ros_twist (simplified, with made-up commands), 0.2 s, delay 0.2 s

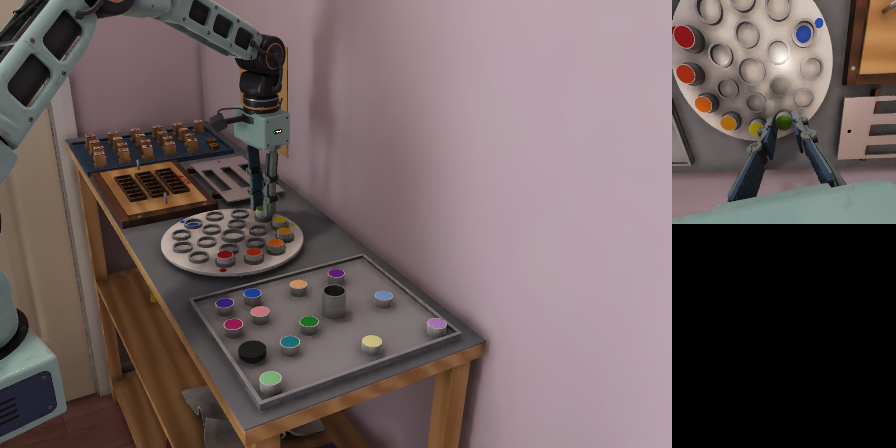R 615 179 50, 0 0 -100, 4 100 0, 26. Camera -102 -724 568, 64 63 -44, 71 -70 3

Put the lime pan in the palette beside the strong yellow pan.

twist: {linear: {x: -0.001, y: -0.001, z: -0.007}, angular: {x: 0.00, y: 0.00, z: 0.00}}
gripper: {position: 0.036}
